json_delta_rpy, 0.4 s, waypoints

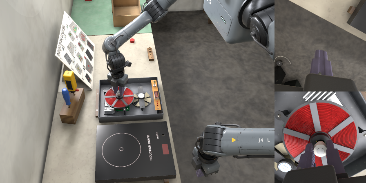R 449 -159 865, 0 0 -100, 80 -60 0, 24. L 221 400 968, 0 0 -100, 17 -99 0, 0. Base. Camera 536 810 1900, -13 -67 -73, -98 19 0

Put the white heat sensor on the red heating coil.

{"right": {"position": {"x": 0.2, "y": -0.2, "z": -9.8}, "rotation": {"roll": -0.2, "pitch": -0.3, "yaw": 0.0}, "grip": 0.00}, "left": {"position": {"x": -0.1, "y": -0.1, "z": 0.0}, "rotation": {"roll": -0.3, "pitch": -0.3, "yaw": -0.5}}, "base": {"forward": 0.1, "left": -0.4, "turn_left": 0.0}}
